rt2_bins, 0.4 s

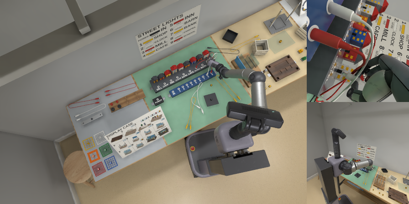R 674 -101 84, 84 -21 -50, 35 91 20, 1, tips 14 28 90, 16 46 92, 5 38 52, -8 37 47. Base. Camera -34 352 1687, 28 3 -96, -21 -97 -9

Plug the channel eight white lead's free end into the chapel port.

0 132 129 120 128 128 128 255 129 130 127 128 128 128 128 128 128 128 128 128 128 128 128
